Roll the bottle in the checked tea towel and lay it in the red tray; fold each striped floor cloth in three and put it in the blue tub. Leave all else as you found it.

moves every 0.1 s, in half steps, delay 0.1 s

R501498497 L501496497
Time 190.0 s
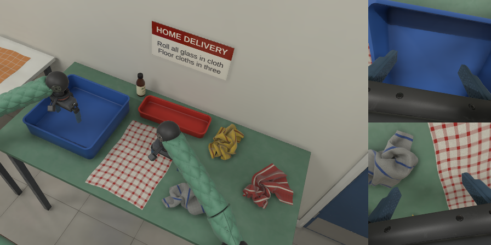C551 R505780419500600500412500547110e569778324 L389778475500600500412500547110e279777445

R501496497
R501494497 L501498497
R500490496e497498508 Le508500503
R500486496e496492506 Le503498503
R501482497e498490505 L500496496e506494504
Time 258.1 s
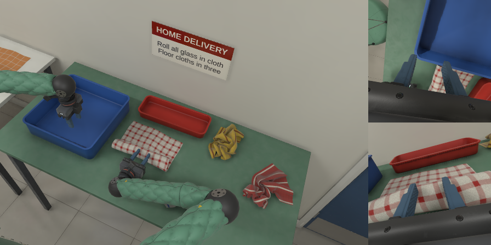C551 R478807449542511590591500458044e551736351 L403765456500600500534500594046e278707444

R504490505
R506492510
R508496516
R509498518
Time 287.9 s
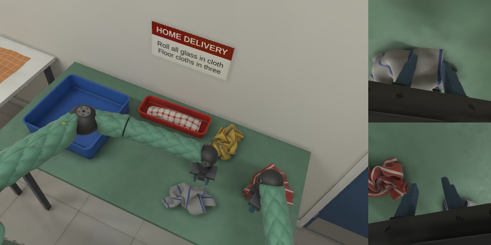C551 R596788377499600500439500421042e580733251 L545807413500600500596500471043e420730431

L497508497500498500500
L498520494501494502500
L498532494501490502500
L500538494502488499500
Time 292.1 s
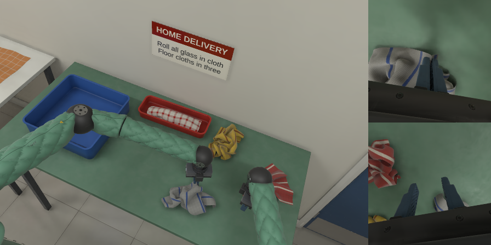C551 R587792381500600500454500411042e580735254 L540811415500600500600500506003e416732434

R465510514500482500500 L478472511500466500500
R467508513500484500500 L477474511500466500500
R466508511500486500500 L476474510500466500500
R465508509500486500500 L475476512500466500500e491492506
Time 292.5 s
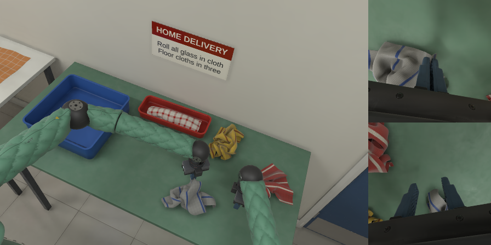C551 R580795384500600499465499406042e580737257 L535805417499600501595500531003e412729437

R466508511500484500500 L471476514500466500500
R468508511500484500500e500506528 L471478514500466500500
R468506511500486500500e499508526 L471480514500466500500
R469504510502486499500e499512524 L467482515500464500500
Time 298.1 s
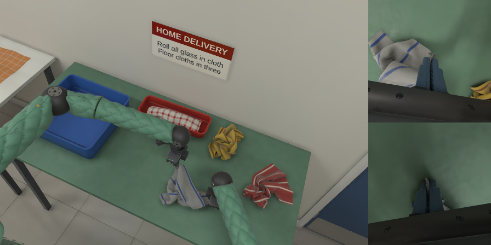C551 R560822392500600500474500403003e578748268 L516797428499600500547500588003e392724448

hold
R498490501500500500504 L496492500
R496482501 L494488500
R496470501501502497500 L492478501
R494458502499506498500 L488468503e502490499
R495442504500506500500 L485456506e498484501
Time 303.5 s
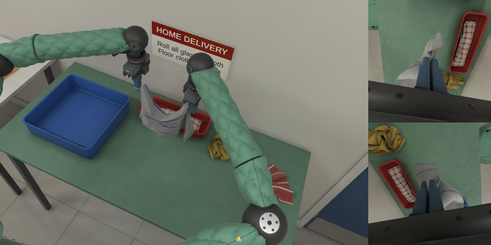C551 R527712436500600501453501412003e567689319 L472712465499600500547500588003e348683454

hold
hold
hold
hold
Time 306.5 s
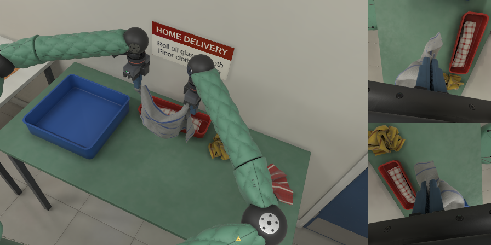C551 R528715436500600501453501412003e568690320 L472715466499600501547500588003e348684454

R506542510 L497542514e511528506
R509550512 L498552518e511530506
R510552513499500498500 L498554518
R511554513 L497554519499500498500
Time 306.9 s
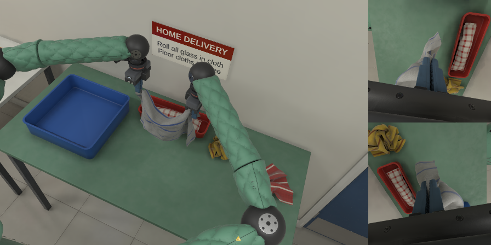C551 R530725439500600500453500412003e568694320 L472725470499600500547500588003e348688455

R510554513500500500500e495530521 L497556520
R510554513e495530521 L497554520
R510552513e495528519 L497554519
R509548512500500500500 L497550519
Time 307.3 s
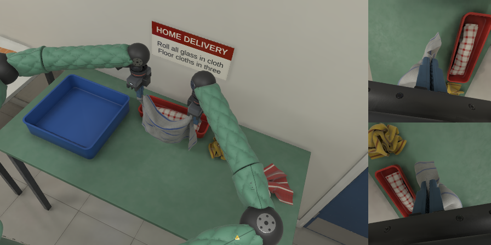C551 R533738442500600500453500412003e569700321 L473738474500600500547500588003e347695457

R509546512 L498546516
R506536510 L499536513e516524502
R502528506 L497528510
R501516502 L496516506
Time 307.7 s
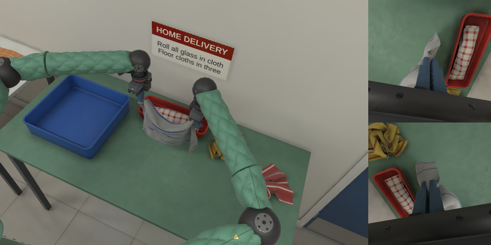C551 R535748445500600500453500412003e569704323 L473748478500600500547500588003e347700458

R500508500 L495510504
R498500501 L496502501
hold
hold
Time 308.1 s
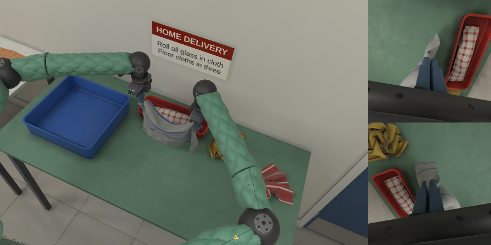C551 R536750445500600500453500412003e569706323 L473750479500600500547500588003e347702458

L497498499
hold
hold
R497496499
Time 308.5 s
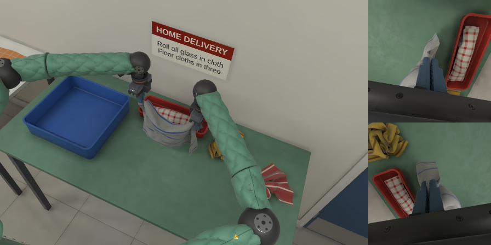C551 R536750445500600500453500412003e569706323 L473750479500600500547500588003e347702458

hold
hold
hold
hold
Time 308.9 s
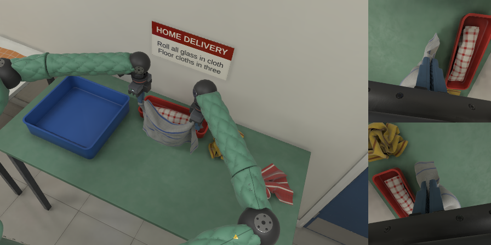C551 R536750445500600500453500412003e569706323 L473750479500600500547500588003e347702458

hold
hold
hold
hold
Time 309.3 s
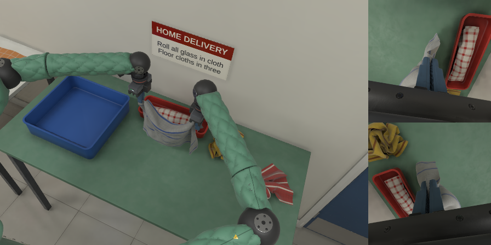C551 R536750445500600500453500412003e569706323 L473750479500600500547500588003e347702458

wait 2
R499498498 L496500500
R501502497 L492502501
R505506496 L490506502
R504508494 L488506503
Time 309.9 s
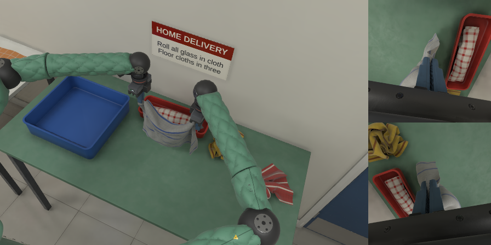C551 R536751445500600500453500412003e569706323 L472751479500600500547500588003e347702458

R506508493 L488508503
R506508493 L488508503
R504504494 L490506502
R502502495 L492502501
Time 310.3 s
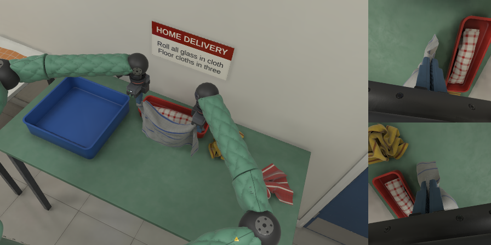C551 R538753444500600500453500412003e570707321 L471753480500600500547500588003e345703458

L494500500
R497498499
hold
hold
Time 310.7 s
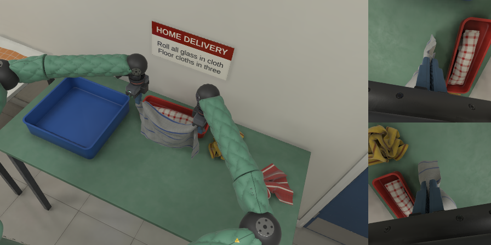C551 R539754444500600500453500412003e570708321 L470754480500600500547500588003e344704458

hold
hold
hold
hold
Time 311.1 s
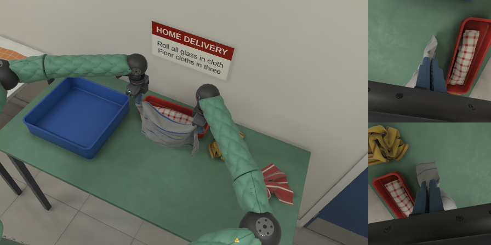C551 R539754444500600500453500412003e570708321 L470754481500600500547500588003e344704458

hold
hold
hold
hold
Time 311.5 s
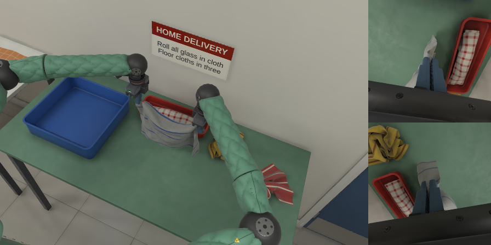C551 R539754444500600500453500412003e570708321 L470754481500600500547500588003e344704458

hold
hold
hold
hold
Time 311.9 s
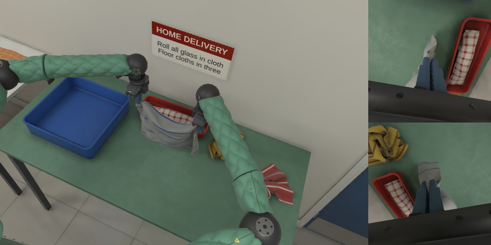C551 R539754444500600500453500412003e570708321 L470754481500600500547500588003e344704458

hold
hold
hold
hold
hold
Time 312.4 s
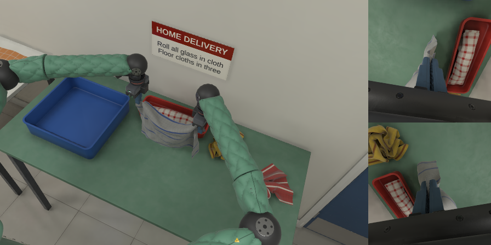C551 R539754444500600500453500412003e570708321 L470754481500600500547500588003e344704458

hold
hold
R497496499500492500500
R497498499500484500500
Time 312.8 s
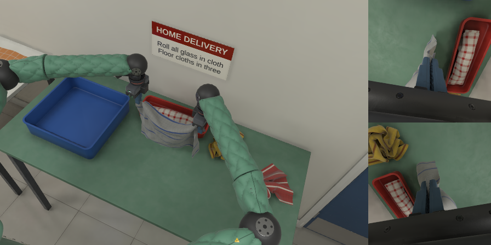C551 R539754444500600500454500411003e570708321 L470754481500600500547500588003e344704458

R497498499500476500500
R497498497500470500500e492502518 L496498500
R497496497500466500500
R499496498500464500500 L495498498
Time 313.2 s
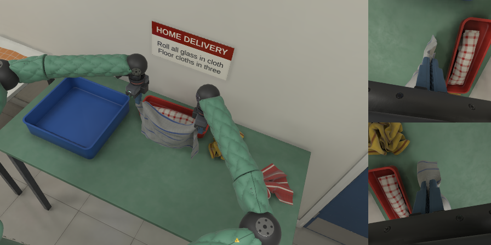C551 R539754444500600500472500404003e570708321 L470754481500600500547500588003e344704458

R499498498500466500500 L495498498
R497498499500466500500
R497498499500464500500
R497498499500464500500 L496498500
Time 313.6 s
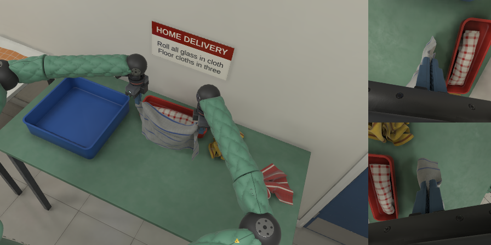C551 R539754444500600500498500400003e570708321 L469754481500600500547500588003e344704458

R497498497500466500500e493504516 L496500500
R497496497500466500500
R497496499500466500500 L496498500
R499498498500464500500
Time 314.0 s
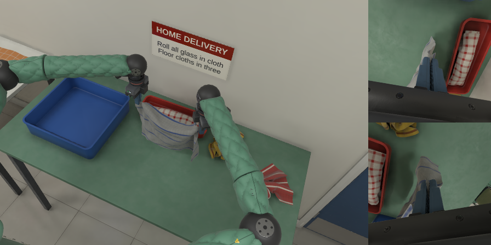C551 R540755444500600499524500403003e570708320 L469755481500600500547500588003e344705458

R499498498500464500500 L496498500
R497498499502466499500
R497498499502472499500 L496498500
R497496497499482498500
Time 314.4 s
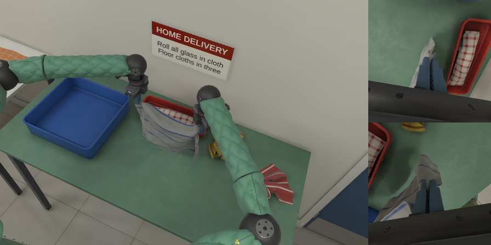C551 R540755444500600500548500412003e570710320 L469755481500600500547500588003e343705458

R497496497499490498500e492502518
R496496500500496500500
hold
hold
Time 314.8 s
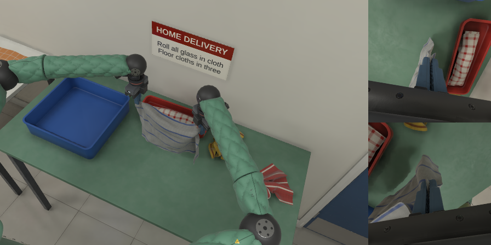C551 R540755443500600500554500416003e570709320 L469755481500600500547500588003e343705458

hold
hold
hold
hold
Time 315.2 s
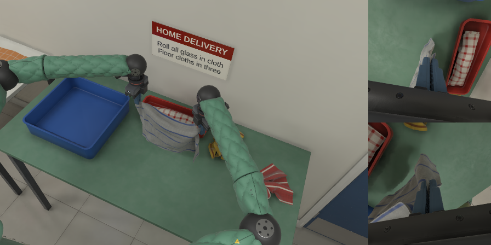C551 R540755444500600499553500415003e570709320 L469755481500600500547500588003e343705458

hold
hold
hold
hold
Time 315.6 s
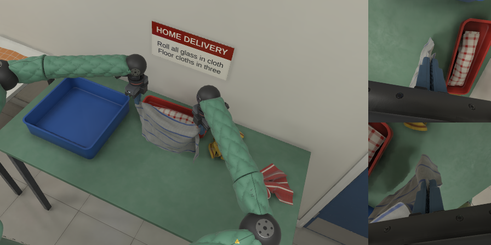C551 R540755443500600500553500415003e570709320 L469755481500600500547500588003e343705458

hold
hold
R495496493 L497498493
R495496487 L495498487
R495496476 L493496477
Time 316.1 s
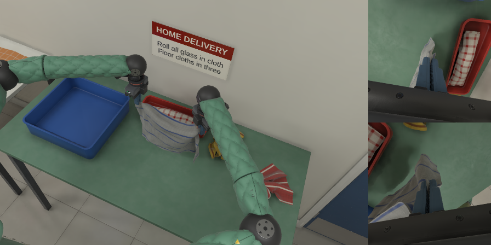C551 R540755443500600500553499415003e570709320 L469755480500600500547500588003e343705458

R493494466 L493496466e506502500
R492494454 L492496454
R491496443e512504470 L491496443
R490496437e513500463 L491496435
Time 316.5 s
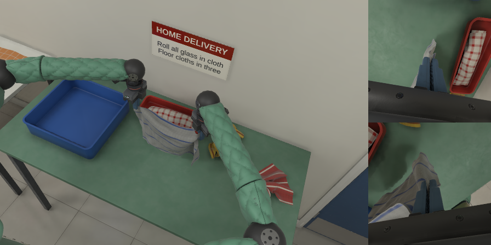C551 R539755435500600500553500415003e573710314 L468755472500600500547500588003e341704458

R489496433 L490496431
R490498431 L491496433
R490498431 L491498433
R491496433 L491500433e509506501
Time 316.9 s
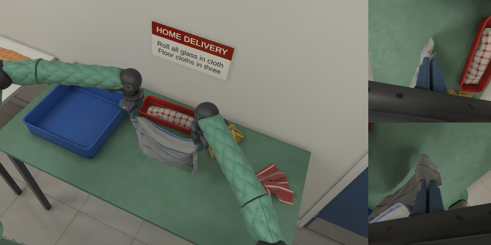C551 R537755420500600500553500415003e577710302 L466755458500600500547500588003e339704458

R491496433 L491498433e504500500
R491496435 L491496433e511500500
R491496433 L491498433e509504501
R490496435 L491498435
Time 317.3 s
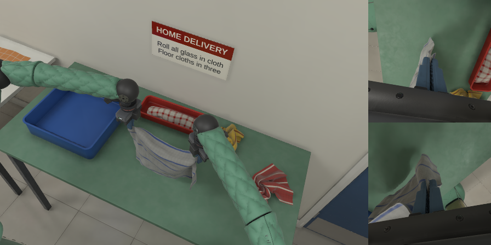C551 R536755406500600500553500415003e579710289 L465755444500600500547500588003e339703458

R490496437 L492498436
R492498436 L492498436
R492500436 L492502436
R491510439e502504456 L493510438e518508502
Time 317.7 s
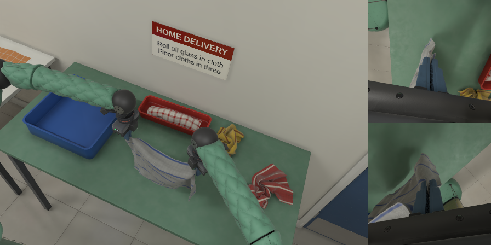C551 R534755393500600500553500415003e581712277 L464755430500600500547500588003e340702458

R493520438 L493520438e516512502
R493526443 L493526443e516516502
R493528449 L493530449
R495524461 L495526461
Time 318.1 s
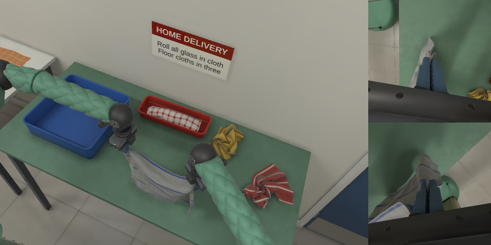C551 R533760380500600500553500415003e581713265 L462760417500600500547500588003e343704458

R496518469 L495520470
R494512479 L496512478
R495508487 L497508486
R495506493 L495506493
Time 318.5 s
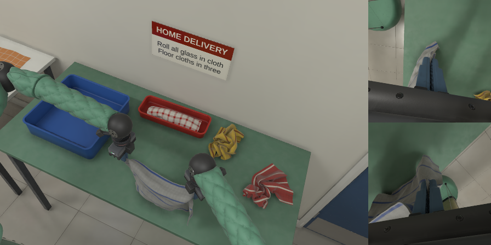C551 R533764374500600500553500415003e581715258 L462765412500600500547500588003e345706458

R495508498 L495510498
R493518503 L493520503
R490528506 L490530506
R487534510 L487534510
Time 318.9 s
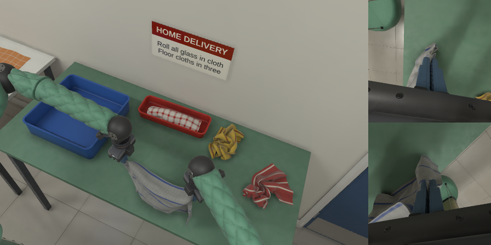C551 R532768374500600499553499415003e581716258 L461769412500600500547500588003e345708459

R485534512 L485534512
R483528517e501506534 L481528516e486520501
R478522521 L478522521e481512501
R472516528 L474518527
